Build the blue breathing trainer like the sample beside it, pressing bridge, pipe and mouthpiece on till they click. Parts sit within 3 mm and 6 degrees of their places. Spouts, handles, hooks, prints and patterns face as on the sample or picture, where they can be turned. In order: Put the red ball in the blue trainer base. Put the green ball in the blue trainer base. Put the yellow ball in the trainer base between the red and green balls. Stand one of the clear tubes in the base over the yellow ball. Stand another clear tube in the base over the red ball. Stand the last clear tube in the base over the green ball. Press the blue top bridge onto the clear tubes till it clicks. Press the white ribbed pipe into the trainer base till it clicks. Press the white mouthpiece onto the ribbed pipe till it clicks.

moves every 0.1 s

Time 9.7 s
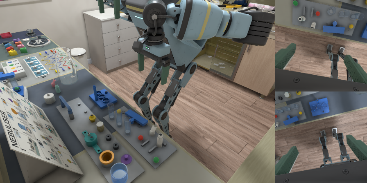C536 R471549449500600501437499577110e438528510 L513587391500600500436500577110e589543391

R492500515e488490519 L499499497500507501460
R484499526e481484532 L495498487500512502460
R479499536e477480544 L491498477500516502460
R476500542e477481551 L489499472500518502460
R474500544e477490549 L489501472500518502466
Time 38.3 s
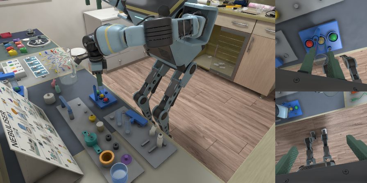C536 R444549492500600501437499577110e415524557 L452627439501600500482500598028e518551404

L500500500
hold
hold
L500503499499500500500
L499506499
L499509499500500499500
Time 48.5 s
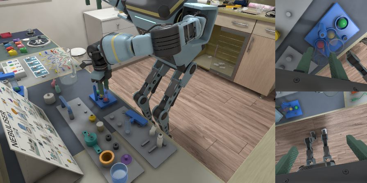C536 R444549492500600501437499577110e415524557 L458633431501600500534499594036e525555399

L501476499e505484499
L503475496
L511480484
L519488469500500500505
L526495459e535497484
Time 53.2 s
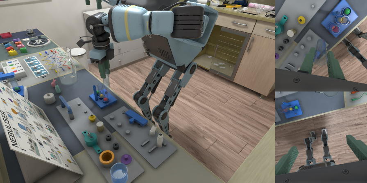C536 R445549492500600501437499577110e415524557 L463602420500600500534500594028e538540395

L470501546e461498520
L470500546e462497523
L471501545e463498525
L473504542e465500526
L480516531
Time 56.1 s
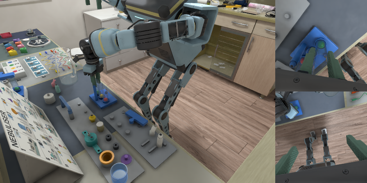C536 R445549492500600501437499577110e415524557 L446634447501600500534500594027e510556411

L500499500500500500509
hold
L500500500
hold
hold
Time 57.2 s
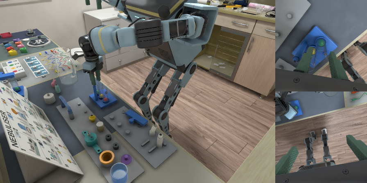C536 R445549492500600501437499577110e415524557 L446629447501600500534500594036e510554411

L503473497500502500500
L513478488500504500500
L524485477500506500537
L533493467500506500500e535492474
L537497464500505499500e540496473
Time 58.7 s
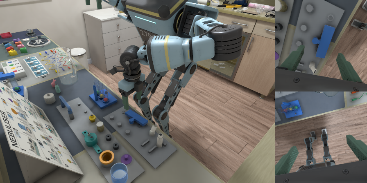C536 R445549492500600501437499577110e415524557 L496628398500600500564500577073e569552387

L510530490500506500500
L503521497500504500500
L500511500
L500504500
hold
hold
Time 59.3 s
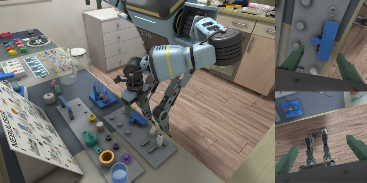C536 R445549492500600501437499577110e415524557 L497636396500600500567500574073e570556387

L498507502
L497516504
L497525504
L497529503
L499526502e491509500
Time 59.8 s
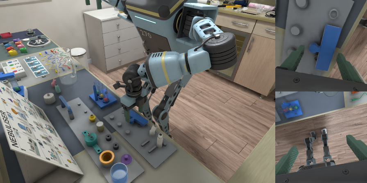C536 R445549492500600501437499577110e415524557 L496646398500600500567500574073e566560386

L500519501e494505500
L500510500
hold
hold
L500500500500500500480
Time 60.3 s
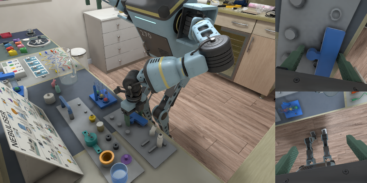C536 R445549492500600501437499577110e415524557 L496651398500600500567500574073e565562386

hold
hold
hold
hold
L500499501500500500492
hold
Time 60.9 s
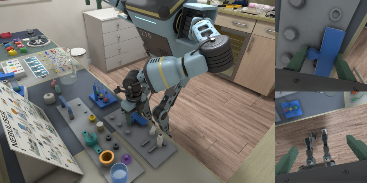C536 R445549492500600501437499577110e415524557 L496651398500600500567500574060e565562386

L499500500
hold
L500499500
L500492500
L500484500
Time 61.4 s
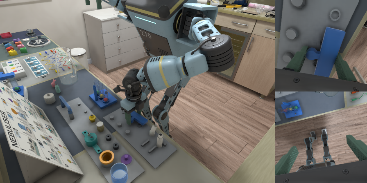C536 R445549492500600501437499577110e415524557 L496649398500600500567500574060e565561386

L499471501500501500500
L496459503500502500500
L491454508500502500500e499479501
L485455512500502499500e489477503
L478460519500503499500
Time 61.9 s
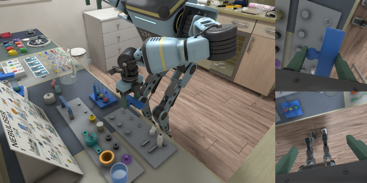C536 R445549492500600501437499577110e415524557 L491626402500600500570500572060e565552387

L472467524500503500500
L467477528500503500500
L463485530500503500500e458489510
L461493532e457492512
L461497532500501501500e456495515
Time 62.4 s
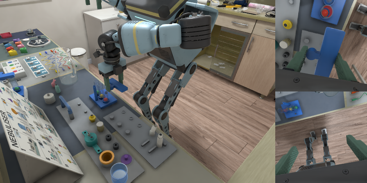C536 R444549492500600501437499577110e415524557 L472617418500600500573500568060e545546391

L462500532500502500500
L461501532500502500500
L462503532500502501500
L466504529500502501500e465503521
L476506521500502500500e474503517
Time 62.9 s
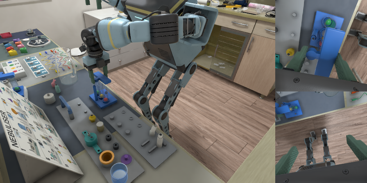C536 R444549492500600501437499577110e415524557 L452619435500600500576500565060e522547402

L485506512500502500500e485502511
L493504505e494503504
Le499503500
hold
hold
hold
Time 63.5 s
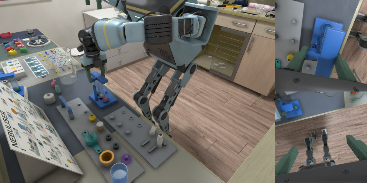C536 R445549492500600501437499577110e415524557 L450620437500600500576500564060e518549405

L500506499502500501500
L500511499503499502500
L500512499502499502500
L500509500
L500508500
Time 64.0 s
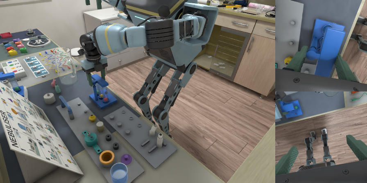C536 R445549492500600501437499577110e415524557 L450624437498600503576500565060e519552404

L500508500
L500509500e498503501
L500509500e499500501
L500508501e500502500
L500509500e499505500
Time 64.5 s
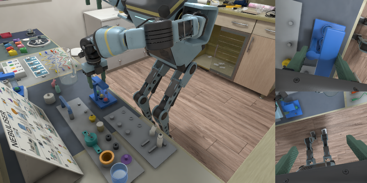C536 R445549493500600501437499577110e415524557 L450628437499600503576499565060e518553404

L500510500e499504500
hold
hold
hold
hold
L500513500499500501490
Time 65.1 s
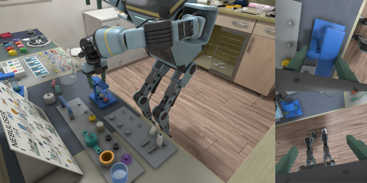C536 R445549493500600501437499577110e415524557 L450628437499600504576498565060e518553404

L500515500
L500518500
L500520500
L500521500
R498501499500500500500
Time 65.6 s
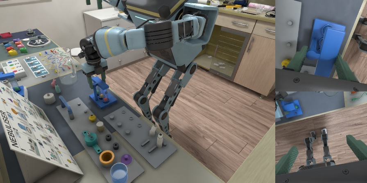C536 R445549493500600501437499577110e415524557 L450628437499600504576498565060e518553404

hold
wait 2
L499515500
L499509500
L499503500
L499499500
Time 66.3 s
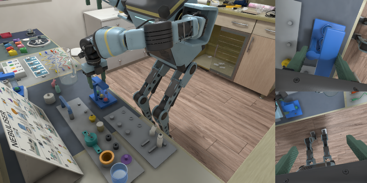C536 R445549493500600501437499577110e415524557 L450628437499600504576498565060e518553404

L499498500
hold
R500500500 L500498500
hold
hold
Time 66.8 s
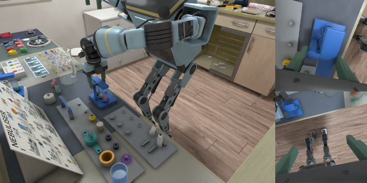C536 R445549492500600501437499577110e415524557 L449628437498600502576500565060e519553404

hold
hold
L500500500
L500501500500500500510
hold
hold
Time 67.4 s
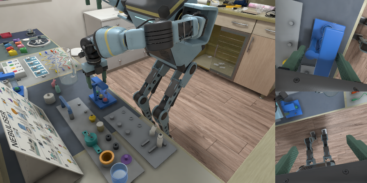C536 R445549492500600501437499577110e415524557 L449628437498600503576500565070e519553404

hold
hold
hold
L500492501
L500483500
L501478499500498500500e504486499
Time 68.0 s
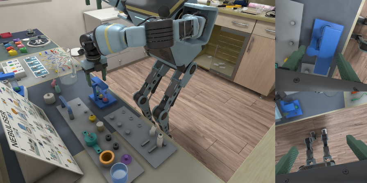C536 R445549492500600501437499577110e415524557 L450623437498600503576500565070e519551404

L505477495500497500500e508486497
L516482484500494500500e521488488
L528488472500492500465e532492481
L536494465500493499500e541494478
L540497462500494499500e543498479
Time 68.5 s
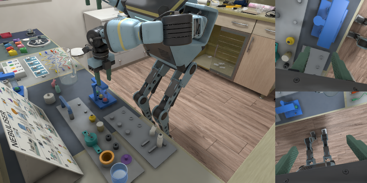C536 R445549492500600501437499577110e415524557 L460616426498600502568500573048e532546397

L539498462500495499500e545500481
L539500462500496499500e545502484
L540501462500495499500e546502487
L540500462500494500500e546503490
L539500462500494500500e546503493
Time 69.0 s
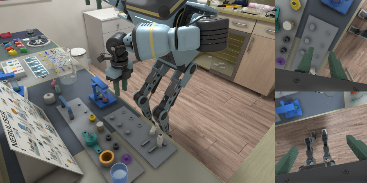C536 R445549492500600501437499577110e415524557 L482615405498600502561500579035e557547389

L539500462500493499500
L539500463500493499500
L539500462499494500500
L539502462499495499500
R500500500 L539503462500495499500e535507504
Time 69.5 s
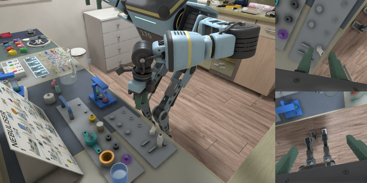C536 R445549492500600501437499577110e415524557 L506616382499600501550500586035e581551388

L538506463500494499500e532508505
L537511463500493499500e529508506
L535520466500492499500
L529525471499491500500
L518525483499492499500
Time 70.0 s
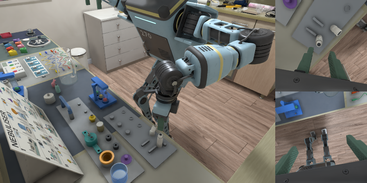C536 R445549492500600501437499577110e415524557 L523624365499600501539500592035e595556391

L508520492499495499500
L502511498
L500504500500499500500
L500500500
hold
hold
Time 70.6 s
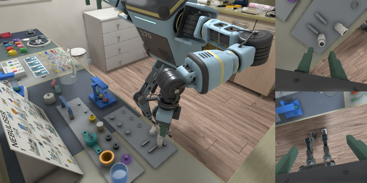C536 R445549492500600501437499577110e415524557 L525629363500600500534500594035e595558391

hold
L495506502
L491514502
L493522502
L496526501
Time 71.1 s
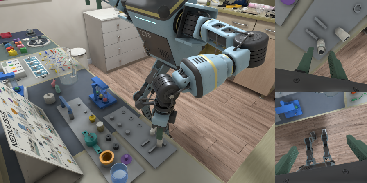C536 R444549492500600501437499577110e415524557 L522636364500600501534499594035e592559390

L499524500e493502498
L500519500
L500510500
hold
hold
L500500500499500500480
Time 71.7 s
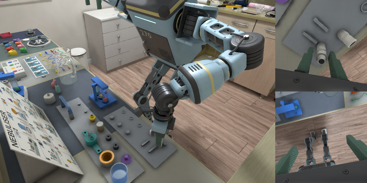C536 R445549492500600501437499577110e415524557 L522643364500600501534499594035e590560389

hold
hold
hold
hold
L500500500500500500493
L500500500500500500504
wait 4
L500491500
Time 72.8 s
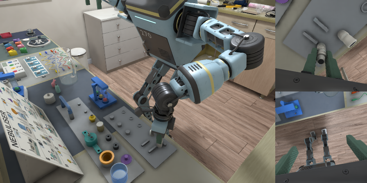C536 R445549492500600501437499577110e415524557 L522643364500600500534500594020e590560389

L500480500500499500500
L498465502500496500500
L496453505501492500500
L492449510501489500500
L487451516500487500500e497485501
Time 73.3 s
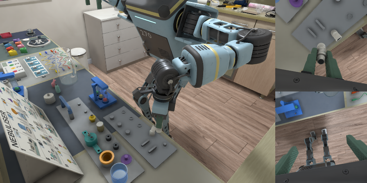C536 R445549492500600501437499577110e415524557 L519621367499600500521500598020e593556390

L481457525500486500500e490483499
L475464532500486500500e484484498
L471474537500487499500e477484497
L468483541500488499500e472484497
L466490543500489500500
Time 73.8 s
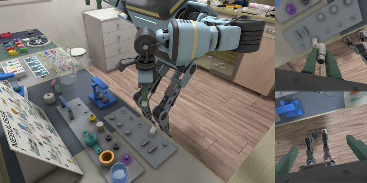C536 R445549492500600501437499577110e415524557 L504605386500600500497500600020e583547389

L466497544500489501500
L465499544500489501500
L465500544500490500500e460487502
L466500543500490500500e458486505
L466500543500490500500e457489507
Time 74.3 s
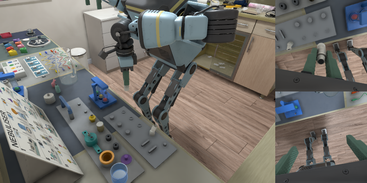C536 R444549492500600501437499577110e415524557 L486605410500600500478500597020e562541389

L465500543500490501500e455491510
L465500544500490501500e454492513
L466500544500490500500e455492516
L466500543500490500500e454493520
L465503544500490501500e454496523
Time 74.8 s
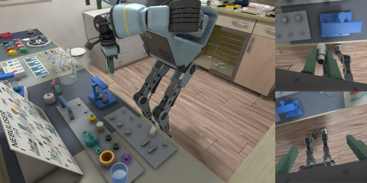C536 R445549492500600501437499577110e415524557 L469605432501600500461500592020e536536398

L467508542500489501500e457499524
L472522535500488501500
L479537526500487501500
L489547513500488501500
L497549503500490501500e487523503
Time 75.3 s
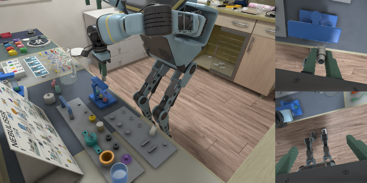C536 R444549492500600501437499577110e415524557 L456622449500600500440500580020e517542407

L500540499500493500500e492519501
L500525499500495500500e494512502
L501512500
hold
L500500499
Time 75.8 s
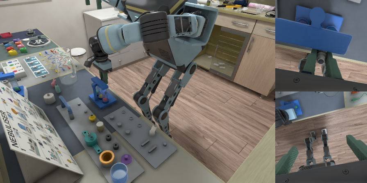C536 R444549492500600501437499577110e415524557 L456632449500600500435500576020e515548408

hold
L500500500
hold
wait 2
L500506500
L500512500
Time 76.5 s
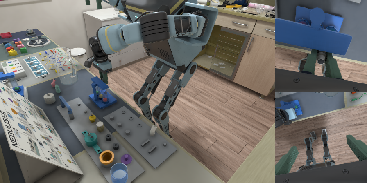C536 R445549492500600501437499577110e415524557 L456633449500600500436500576020e515548408

L500513500
L500511500
L500509500
L500508500
L500508500
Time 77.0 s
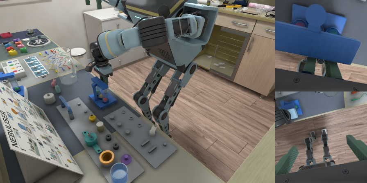C536 R445549492500600501437499577110e415524557 L456638449500600500436500576020e514552408

L500508500
L500508500
L500508500
L500509500
L500509500500500499500
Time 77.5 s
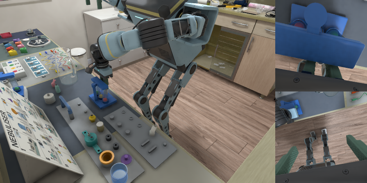C536 R445549493500600501437499577110e415524557 L456640449500600500435500576020e513553408

hold
hold
L500511500500500500490
L500514500
L500517500
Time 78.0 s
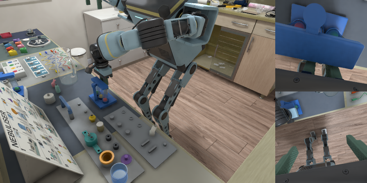C536 R445549493500600501437499577110e415524557 L456640449501600499435501576020e513554408

L500518500
L500518501
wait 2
L500513501
L500508501e497499503
L500503501
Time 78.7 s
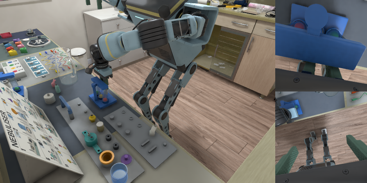C536 R445549493500600501437499577110e415524557 L456640449500600501435500576020e513553408

L500499501
L500498501
hold
L500498500
hold
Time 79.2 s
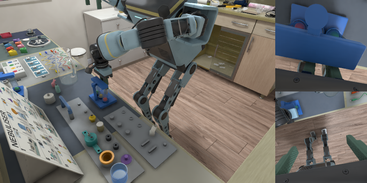C536 R444549492500600501437499577110e415524557 L456640449501600500435500576020e513553408

hold
hold
L500500500
L500501500499500500511
hold
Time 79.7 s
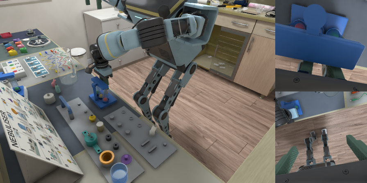C536 R445549492500600501437499577110e415524557 L456640449501600500435501576031e513553408

hold
hold
hold
hold
L500492500
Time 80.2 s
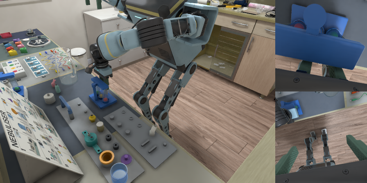C536 R445549492500600501437499577110e415524557 L456640449501600499435501576031e513553409

L500481500
L501466499
L504456496501500500500e514475494
L513458485e524473488
L524468474500499500504
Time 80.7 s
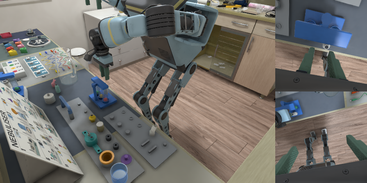C536 R444549493500600501437499577110e415524557 L460621444500600500435500576031e519542405

L532481465
L535491461
L536500459e546501477
L536504459e547503480
L535506460501499500500e546504484
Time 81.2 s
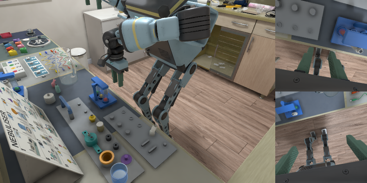C536 R445549492500600501437499577110e415524557 L479618423500600500435500576035e544541393

L536508460
L536508459
L536509460
L536509460e543509496
L536509460
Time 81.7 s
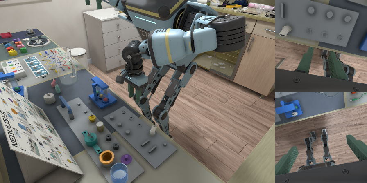C536 R445549492500600501437499577110e415524557 L498623400500600500434500575035e569546388

L535509460
L535511461500499500500
L533516463
L530520466
L520520477
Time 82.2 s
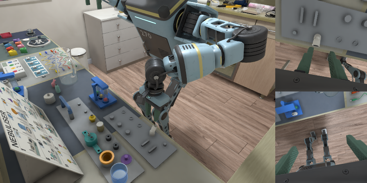C536 R445549492500600501437499577110e415524557 L516631381500600500433500575035e589554389

L510517489
L503509496
L501503499
hold
hold
L496507499
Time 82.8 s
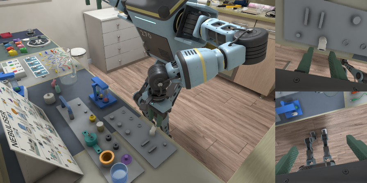C536 R445549492500600501437499577110e415524557 L517634379500600500433500575035e591556389

L492516497
L494523497
L497526498
L500525500
L500520500500500500500
